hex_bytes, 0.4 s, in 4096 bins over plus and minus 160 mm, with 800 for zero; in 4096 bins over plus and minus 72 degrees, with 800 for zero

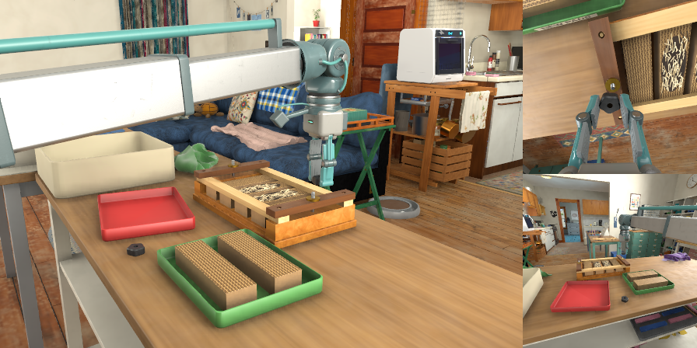R 118 251 877, 0 100 0, -40 0 92, 31. Camera 1179, 0 27 96, 100 0 0

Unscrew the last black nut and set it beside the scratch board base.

5B972D8BE7FB7FDB88BB8
